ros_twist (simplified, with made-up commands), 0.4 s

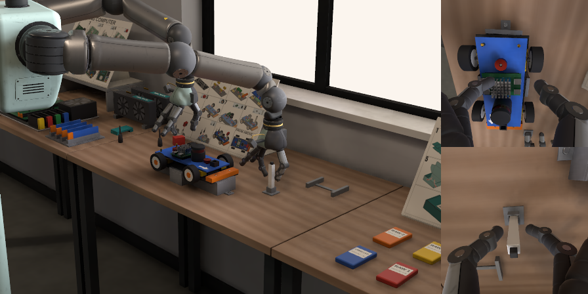R 710 -311 844, -1 0 -100, -27 96 0, 32, tips 0 -25 145, 23 103 129, 0 24 147, -23 103 129. L 554 -16 929, -2 5 -100, 97 23 -1, 57, tips 0 38 145, 23 -102 130, 0 -36 146, -23 -101 130. Base. Camera -363 -1998 1623, 44 83 -33, 88 -47 0

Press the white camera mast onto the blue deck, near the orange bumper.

right_twist: {linear: {x: 0.001, y: 0.000, z: -0.015}, angular: {x: -0.01, y: -0.01, z: 0.00}}
right_gripper: {position: 0.031}
right_thumb: {thumb_x: 0.000, thumb_y: 0.000, thumb_z: 0.000}
right_index: {index_x: 0.000, index_y: 0.000, index_z: 0.000}
right_middle: {middle_x: 0.000, middle_y: 0.000, middle_z: 0.000}
right_ring: {ring_x: 0.000, ring_y: 0.000, ring_z: 0.000}
left_twist: {linear: {x: 0.074, y: 0.205, z: -0.052}, angular: {x: 0.31, y: -0.05, z: -0.22}}
left_gripper: {position: 0.058}
left_thumb: {thumb_x: 0.000, thumb_y: 0.000, thumb_z: 0.000}
left_index: {index_x: 0.000, index_y: 0.000, index_z: 0.000}
left_middle: {middle_x: 0.000, middle_y: 0.000, middle_z: 0.000}
left_ring: {ring_x: 0.000, ring_y: 0.000, ring_z: 0.000}
cmd_vel: {linear: {x: 0.000, y: 0.000}, angular: {z: 0.000}}
